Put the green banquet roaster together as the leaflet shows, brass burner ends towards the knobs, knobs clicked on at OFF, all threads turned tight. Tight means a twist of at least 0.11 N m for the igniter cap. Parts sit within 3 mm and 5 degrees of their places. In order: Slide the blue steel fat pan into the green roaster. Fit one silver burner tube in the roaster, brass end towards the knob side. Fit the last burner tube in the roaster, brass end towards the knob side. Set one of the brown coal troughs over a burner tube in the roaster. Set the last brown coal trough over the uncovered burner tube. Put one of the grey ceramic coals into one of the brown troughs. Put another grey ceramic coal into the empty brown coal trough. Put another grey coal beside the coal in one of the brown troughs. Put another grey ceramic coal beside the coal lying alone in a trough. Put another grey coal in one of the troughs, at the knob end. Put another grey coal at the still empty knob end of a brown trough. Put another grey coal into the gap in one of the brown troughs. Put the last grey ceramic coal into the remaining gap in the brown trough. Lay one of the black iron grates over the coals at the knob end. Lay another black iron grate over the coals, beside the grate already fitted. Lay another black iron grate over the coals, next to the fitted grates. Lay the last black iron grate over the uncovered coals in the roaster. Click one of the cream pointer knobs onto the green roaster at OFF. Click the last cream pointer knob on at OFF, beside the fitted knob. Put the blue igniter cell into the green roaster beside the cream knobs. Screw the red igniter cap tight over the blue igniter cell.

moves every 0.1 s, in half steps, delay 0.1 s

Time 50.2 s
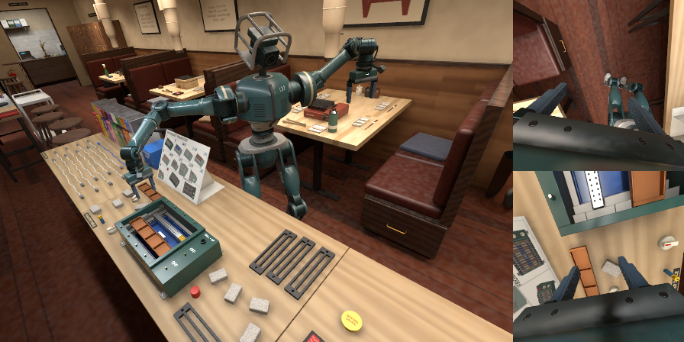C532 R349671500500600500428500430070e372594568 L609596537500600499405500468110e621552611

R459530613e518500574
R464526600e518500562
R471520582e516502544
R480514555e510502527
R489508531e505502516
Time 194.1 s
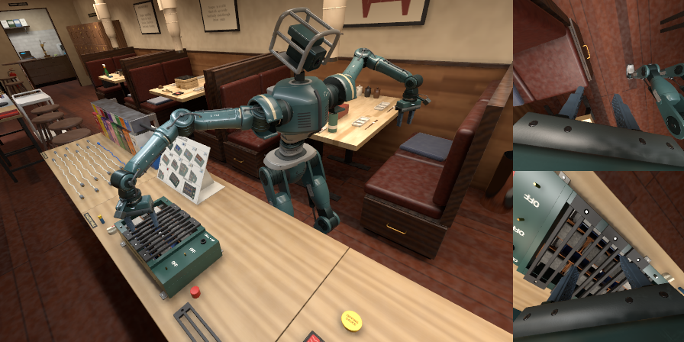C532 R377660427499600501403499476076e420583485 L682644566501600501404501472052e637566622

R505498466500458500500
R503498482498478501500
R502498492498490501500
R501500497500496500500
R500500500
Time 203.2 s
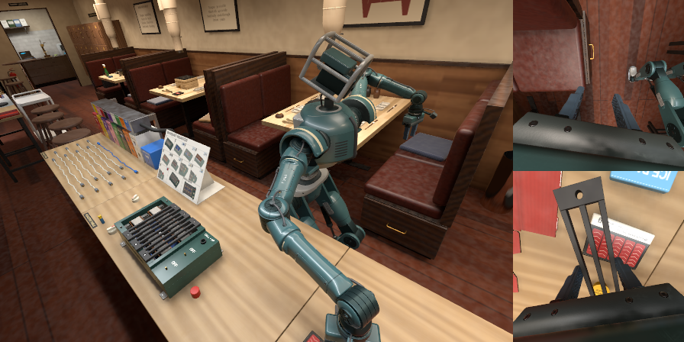C532 R534680323499600500404499529058e500621389 L693664568500600501414501448052e636587610

hold
hold
R501494502
R501486502e498490501 L500490500e500488500
R500470500e498472501 L500474500e500472500
R498454501e498460501 L501460502e500460500
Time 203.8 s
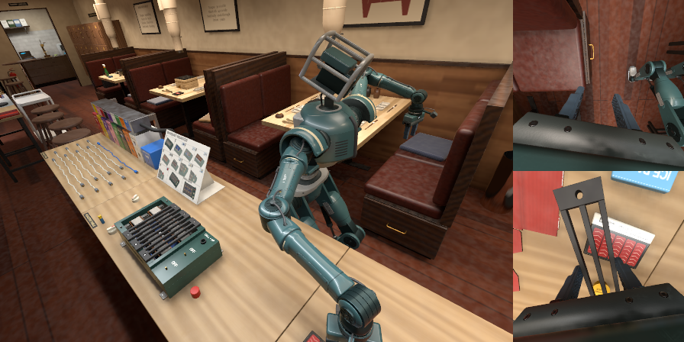C532 R535678323499600500404499528058e500621389 L693662568500600501414501448052e636586610

R500444500e498454501 L499452503e498456501
R501442502e498452501 L500448500e497454499
R501452502e498458501 L500456500e499458498
R500462500e498464501 L501466502e500464500
R500476500e500468500 L501478502e503468501
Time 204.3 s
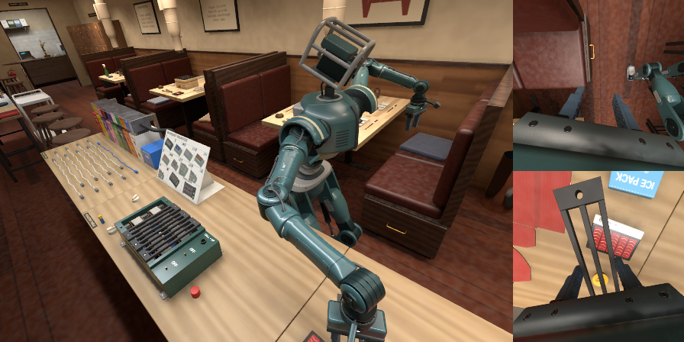C532 R535666323499600500404499528058e500609389 L693650568500600501414501448052e635575610

hold
hold
hold
hold
hold
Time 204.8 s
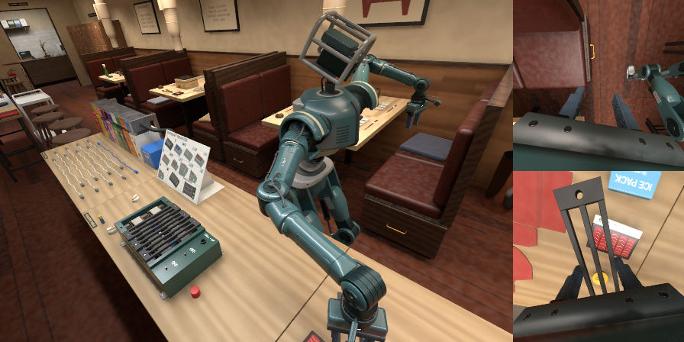C532 R535664323499600500404499528058e500606389 L693648568500600501414501448052e636571610

B497500498
B488501494
L498500501 B476502489
B465503483
B454503477
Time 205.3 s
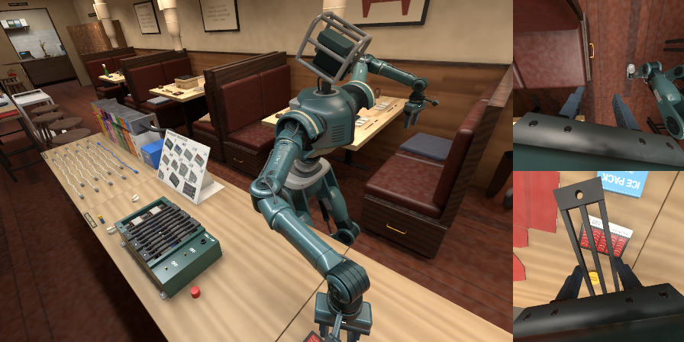C532 R526664329499600501405499530058e495606393 L690648569500600501413501450052e634571612

B446504473
B440505470
B436506469
B435506468
B437505468
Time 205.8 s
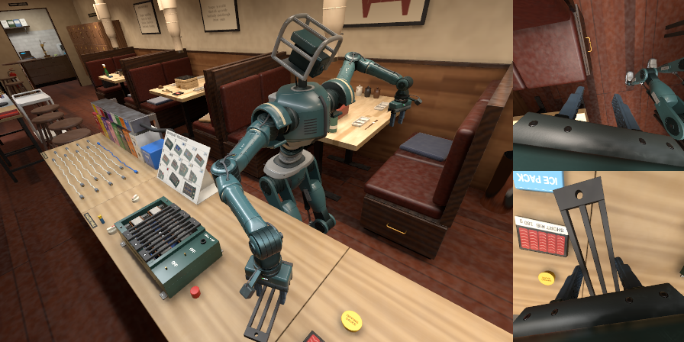C532 R487664357499600501409499540058e464606423 L676648579501600501408501460052e625571627

B440505470
B446505473
B454504477
B464503482
B476501488
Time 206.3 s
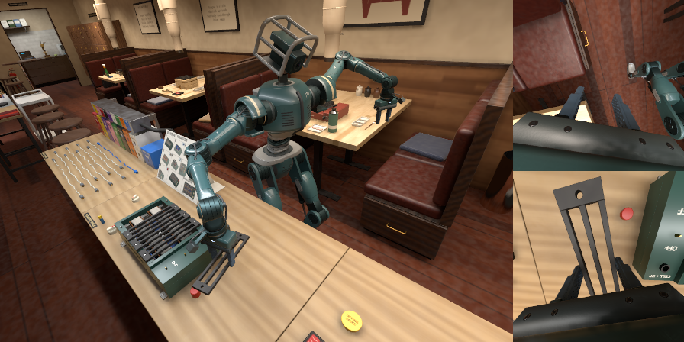C532 R453664389499600500413499550058e436606458 L664648590501600501405501470052e618571643

B488501494
B494499497
B490496494
B478492489
B465489483
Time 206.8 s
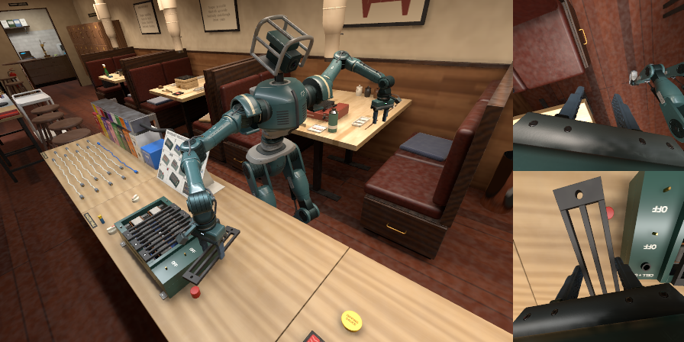C532 R444664396499600501414498552058e428606467 L660649591500600501404501472052e616571647

B455486479
B448484475
B443482472
B439481470
B437481469
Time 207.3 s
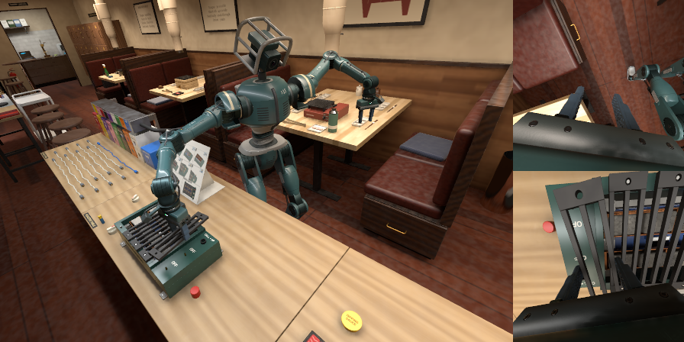C532 R408664422499600501420499559058e401606492 L641648598501600501402501481052e603571656

B438481470
B441482471
B447484474
B455486478
B464488482
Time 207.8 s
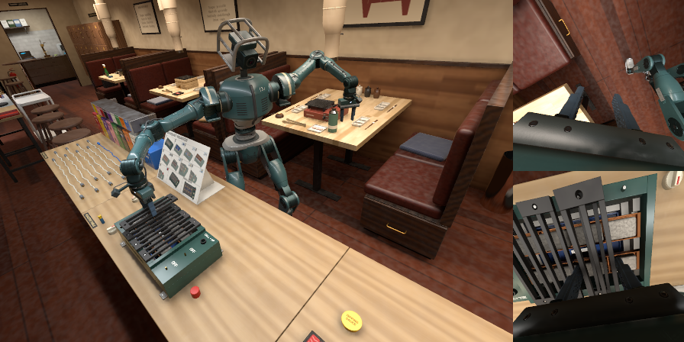C532 R369664458500600501426499568058e369606529 L619648607501600501400501492052e587571669

B474491487
B485495492
R502496499
hold
hold
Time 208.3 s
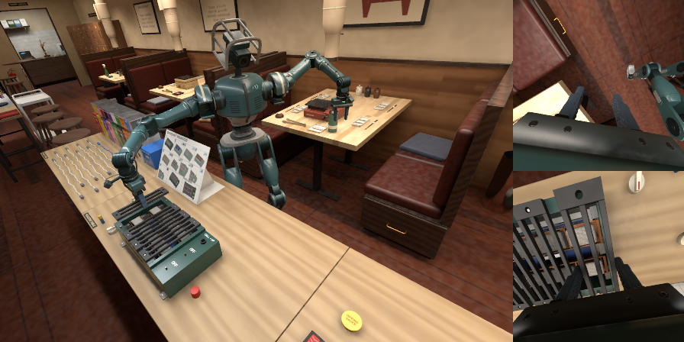C532 R357664469499600501429499570058e357606544 L613648610501600501400501495052e582571675

hold
hold
hold
hold
R505500490
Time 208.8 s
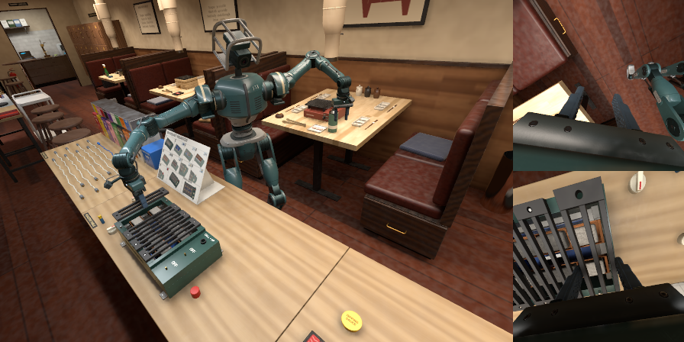C532 R357664469499600501429499570058e358606543 L613648610501600501400501495052e582571675

R509504480
R510506478498502501500
R507506484
R503502493
hold
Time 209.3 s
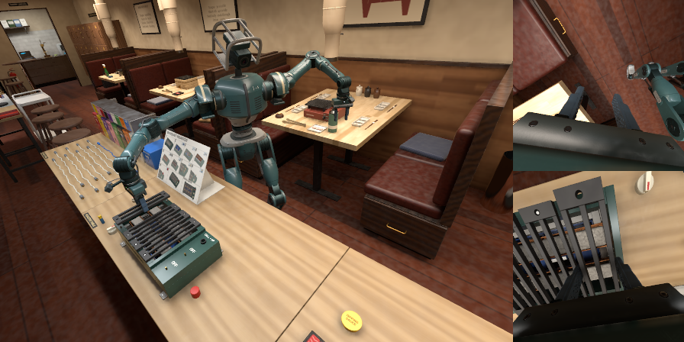C532 R359666465499600500429499571058e361607540 L613648610501600501400501495052e582571675

R502498499
hold
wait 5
R500494500
hold
hold
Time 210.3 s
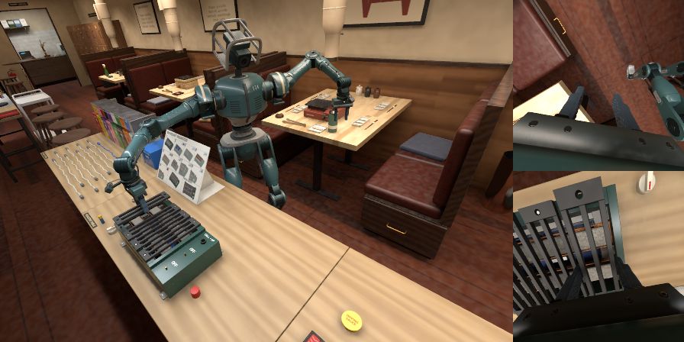C532 R359667465499600500429499571058e362607539 L613648610501600501400501495052e582571675

hold
R502508499
R502520499
R502528499
R500526500
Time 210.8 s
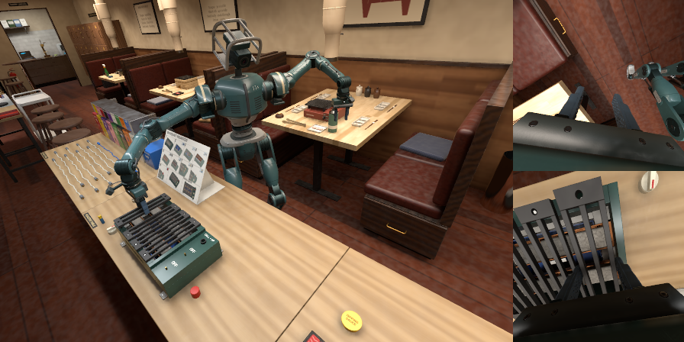C532 R359670464499600500429499571058e362608539 L613648610501600501400501495052e582571675

R500520500
R500510500
R500502500
R501500502
hold
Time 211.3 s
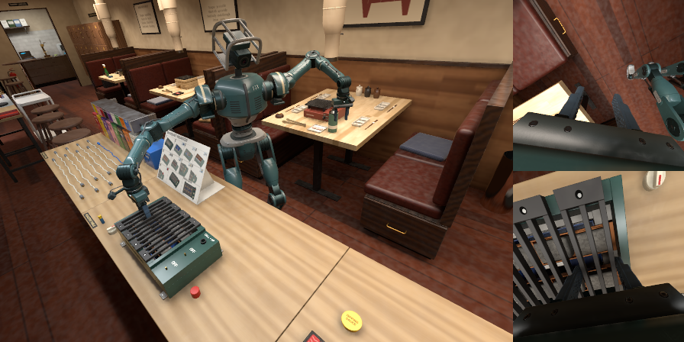C532 R359674464499600500429499571058e363610538 L613648610501600501400501495052e582571675

hold
hold
R499498498500500500510
R499498498500500500507
R500498500
hold
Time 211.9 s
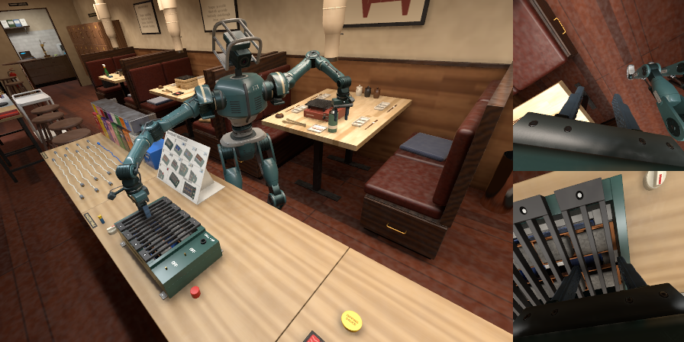C532 R359674464500600501429499571065e364610538 L613648610501600501400501495052e582571675

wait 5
R500502500
hold
hold
hold
R500482500
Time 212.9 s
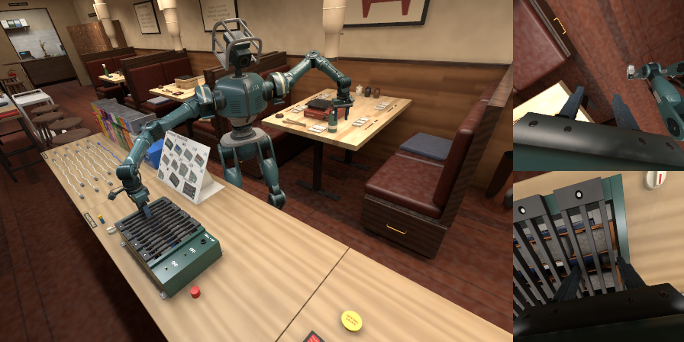C532 R359675464499600501429499571065e364610538 L613648610501600501400501495052e582571675

R498464501500498500465
R492454510
R484458524500496500500
R465474550500490500500
R448492572500486500500
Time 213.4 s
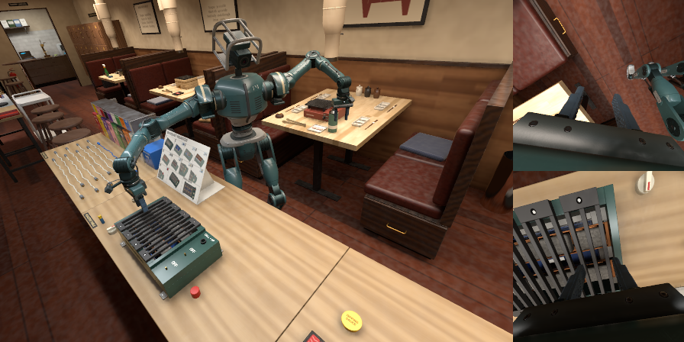C532 R358666467499600501428499569045e360607541 L613648610501600501400501495052e582571675

R435510588500482500500
R432520594500480500500
R431530597502482499500
R433536596502482499500
R432538594500482500500
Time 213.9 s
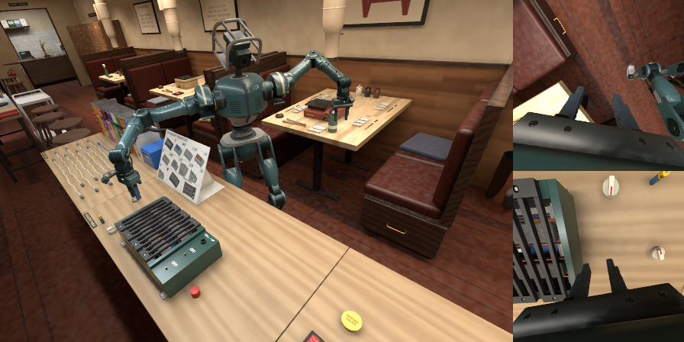C532 R341669489499600500418499557030e345600563 L613648610501600501400501495052e582571675

R431540593500482500500
R433540593502482499500e487470555
R436538590502482499500
R444532577499484498500
R455526564500488500500
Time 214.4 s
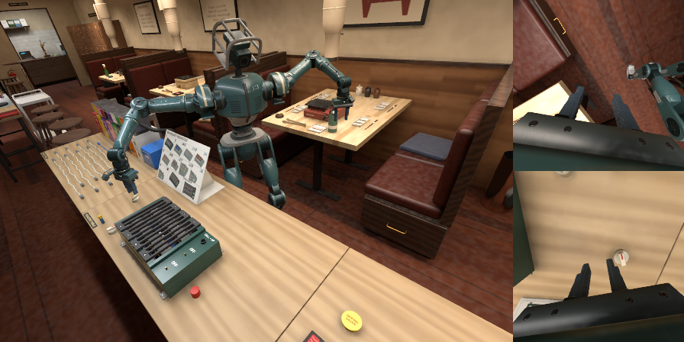C532 R323679515499600501409499542030e341591579 L613648610501600501400501495052e582571675

R470518540500492500500
R485510521
R492504510500498500500
R496502505
hold
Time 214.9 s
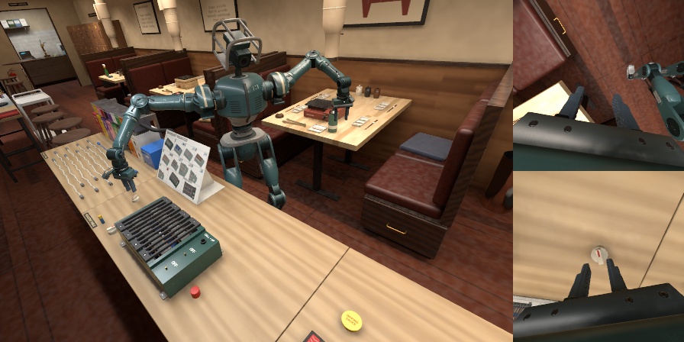C532 R316683525500600500407500536030e340588583 L613648610501600501400501495052e582571675

R498500501
hold
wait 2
R500516500501498502500
R500532500
R498544501500498500500
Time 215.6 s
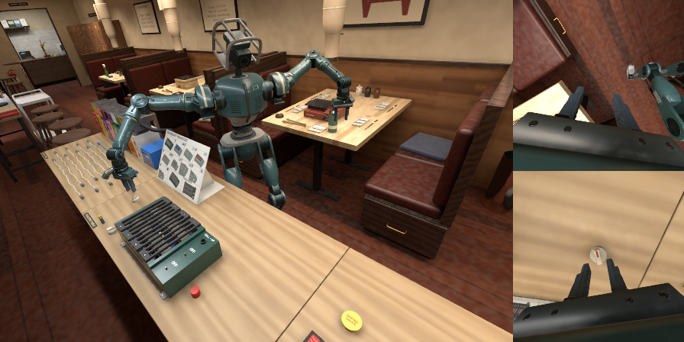C532 R316685525499600500406499535030e340589582 L613648610501600501400501495052e582571675

R500546500
R500536500
R502522499
R500510500
R500506500
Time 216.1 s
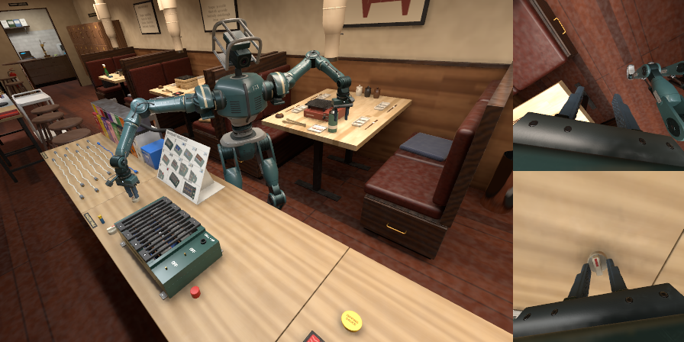C532 R315694525499600500406499534030e341592577 L613648610501600501400501495052e582571675

hold
hold
R500498500500500500477
hold
R500500500
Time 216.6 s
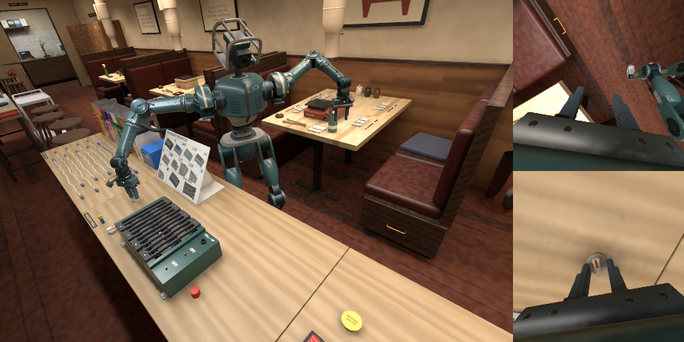C532 R315695525499600500406499534026e341593577 L613648610501600501400501495052e582571675

hold
hold
hold
R500500500500500500496
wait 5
R500482500500498500500
R497464499500490500500
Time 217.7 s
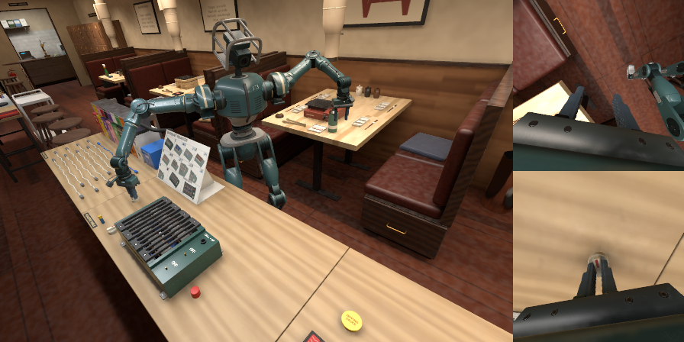C532 R315695525499600500406499534011e341593577 L613648610501600501400501495052e582571675

R491450494500466500500
R485444488500440500500e497496521
R479448482500418500500
R477454482502408499500
R476460480502402499500
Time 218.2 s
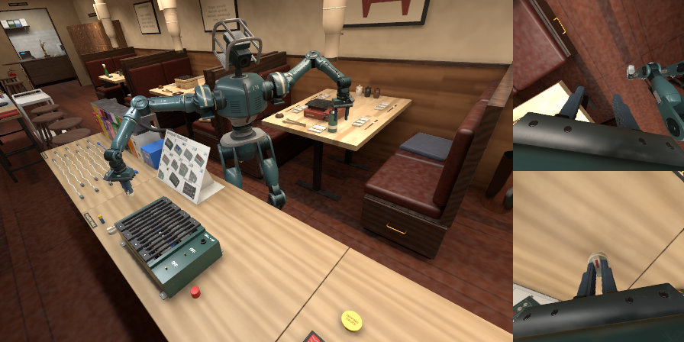C532 R313683523499600500400499494011e340590582 L613648610501600501400501495052e582571675

R476462480500402500500
R476460480500400500500
R476460480500400500500
R476462480500400500500
R477462482500402500500
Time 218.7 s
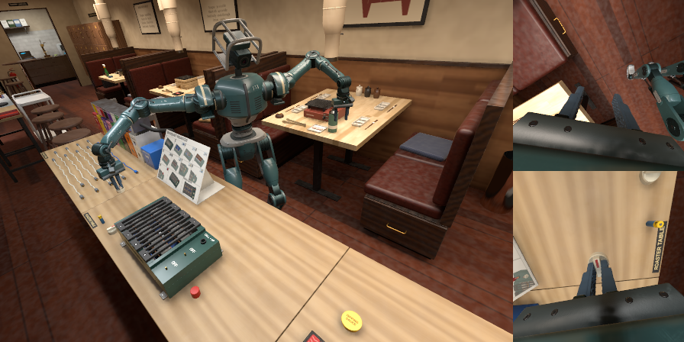C532 R306672518499600501444500417011e341592579 L613648610501600501400501495052e582571675

R479464482500406500500
R479468482500414500500
R483476487500436500500
R490484492500458500500
R495490496500478500500
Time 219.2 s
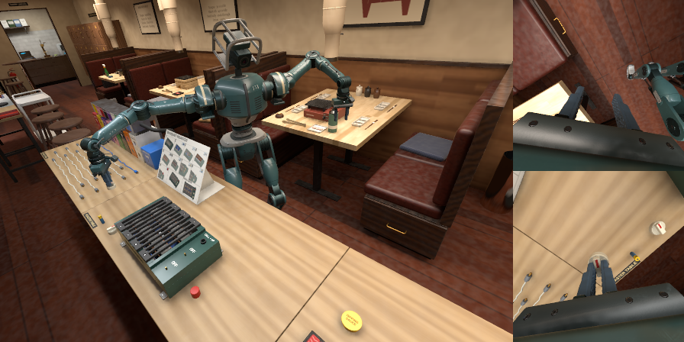C532 R301663513500600501519501402011e342594574 L613648610501600501400501495052e582571675

R497496499500490500500
hold
R500500500500498500500
hold
hold
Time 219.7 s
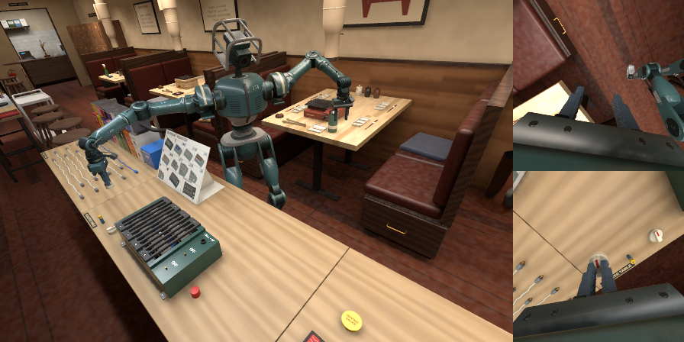C532 R300661513500600501530501405011e342594573 L613648610501600501400501495052e582571675

B501500501
B509502510
B524504527
R502500496501500502500 B539507544
R505502492 B549510555
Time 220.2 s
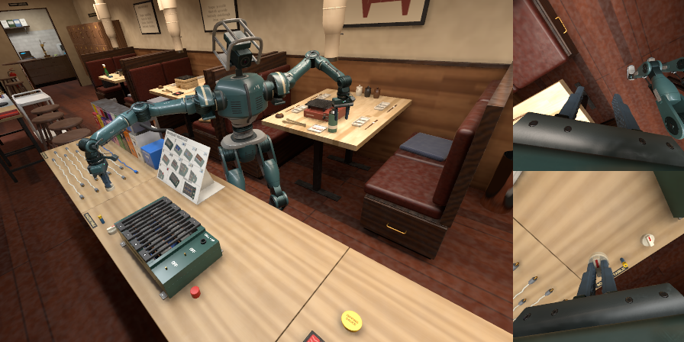C532 R305661504500600500534500406011e346594565 L615648612501600500400501491052e582571675

B551511559
B547509555
B536507543
B521504524
B510501511
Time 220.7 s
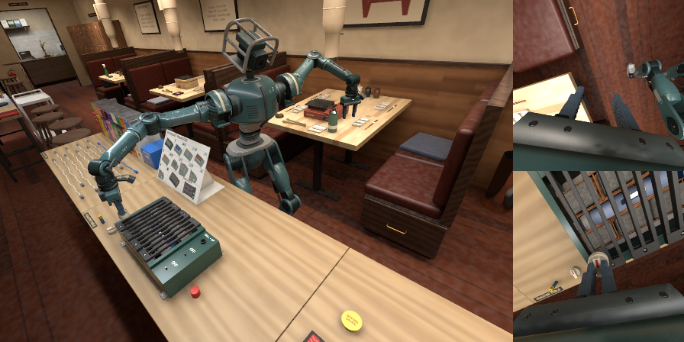C532 R346662452499600501551502414011e372594520 L628649619500600501404501472052e583571675

B513498515
B527496532
B543495548
B552494557
B553494557
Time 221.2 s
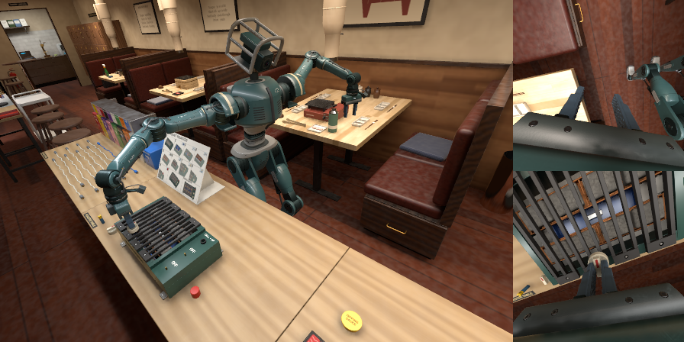C532 R366661428499600500560500420011e386594499 L630648623501600501407501463052e580571673

B546495551
B534496537
B517498519
hold
hold
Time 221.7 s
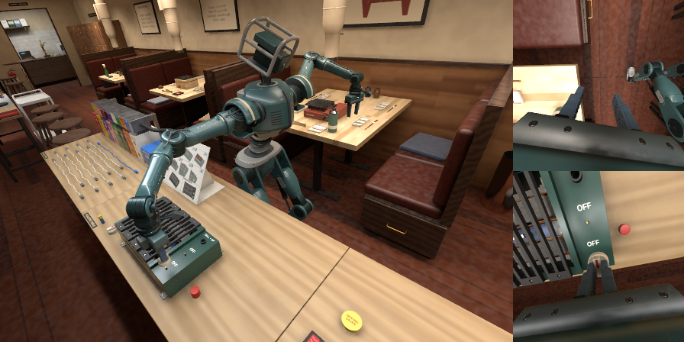C532 R405662392498600501572502430011e413594465 L635649626500600501414501448052e577571668

hold
hold
hold
hold
hold
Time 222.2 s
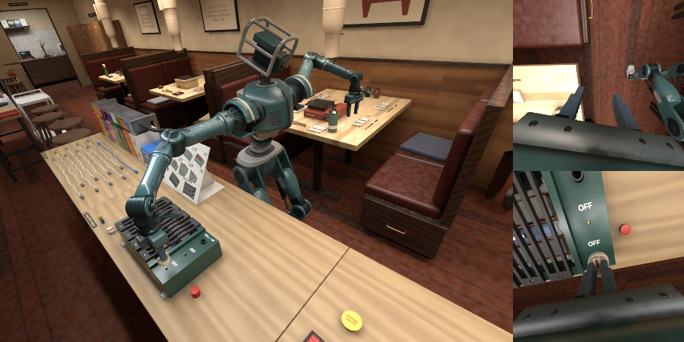C532 R404662393499600500572501430011e412594466 L634648626500600501414501448052e576571669

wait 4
R500502500
R497516502
R494530501
R494540501500502500500
R496542500
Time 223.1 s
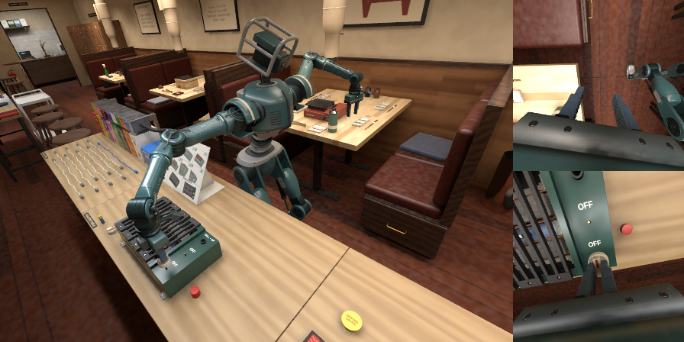C532 R404665393499600500572501430011e413595466 L634648626500600501414501448052e576571669

R497534502
R498520501
R500510500499500498500
R500506500
hold
